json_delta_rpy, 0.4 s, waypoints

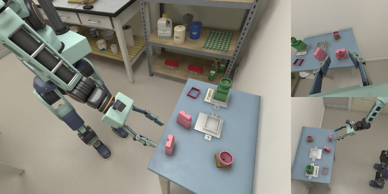R 611 17 104, 75 28 -61, 34 -94 -1, 73. Base. Camera 776 -150 594, -46 43 -78, 77 63 -12

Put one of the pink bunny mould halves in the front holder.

{"arm": {"position": {"x": 41.3, "y": 9.0, "z": -54.5}, "rotation": {"roll": -0.9, "pitch": 0.6, "yaw": -1.4}}, "base": {"forward": -0.1, "left": 0.3, "turn_left": 0.0}}
